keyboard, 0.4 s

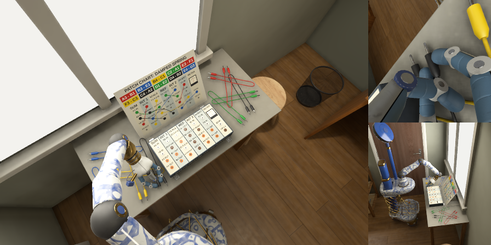R -104 981 110, 56 64 -53, -47 77 44, 22, tips 0 28 102, 14 3 145, -14 3 145. Base. Camera 995, 1 93 37, 100 -1 0

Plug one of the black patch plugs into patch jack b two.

> z10 index -3 -20 -3 middle 4 -21 -3
